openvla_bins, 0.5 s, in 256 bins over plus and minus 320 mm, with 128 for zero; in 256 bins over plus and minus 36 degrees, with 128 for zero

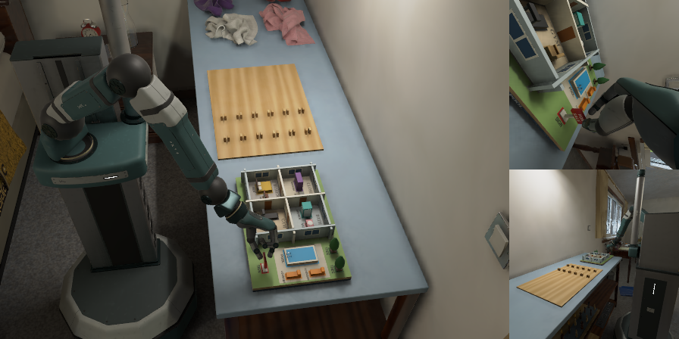R 28 231 1334, 12 96 26, 99 -15 8, 3, tips 15 33 125, 15 60 126, 6 43 74. Base. Camera 1214, 0 -69 -72

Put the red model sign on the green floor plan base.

128 122 122 128 128 128 10 128 128 128 128 128 128 128 128 128 128 128 128
